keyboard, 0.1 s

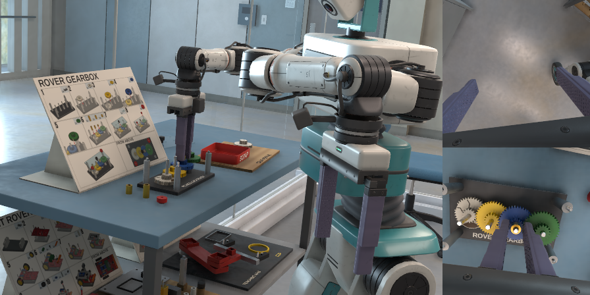R -69 429 1676, -1 100 0, 42 0 91, 24. L 211 357 911, 0 100 0, -26 0 96, 128. Base. Camera 1351, 2 23 97, 100 -8 0

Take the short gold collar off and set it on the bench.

R> x24
